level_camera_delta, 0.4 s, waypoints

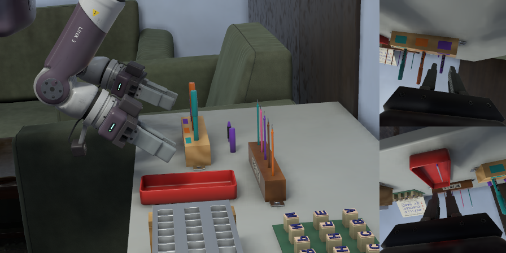R -63 382 1052, 81 59 3, -4 0 100, 20. L -67 375 1350, 89 43 -14, 15 1 99, 30. Base. Camera 466, -2 31 95, 100 6 0

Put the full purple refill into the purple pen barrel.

R575431518496494554500 L500500500 B500500500
